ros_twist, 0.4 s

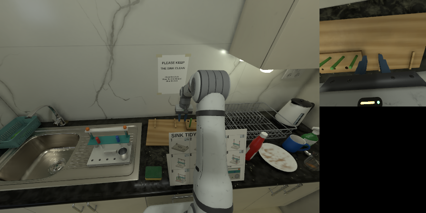R 637 -68 1029, 0 1 -100, 7 100 1, 30. Base. Camera 11 143 1634, 79 -6 -61, -8 -100 0

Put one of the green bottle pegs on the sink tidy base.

twist: {linear: {x: 0.075, y: -0.172, z: -0.004}, angular: {x: -0.01, y: 0.01, z: -0.02}}
gripper: {position: 0.030}
cmd_vel: {linear: {x: 0.000, y: 0.000}, angular: {z: 0.000}}
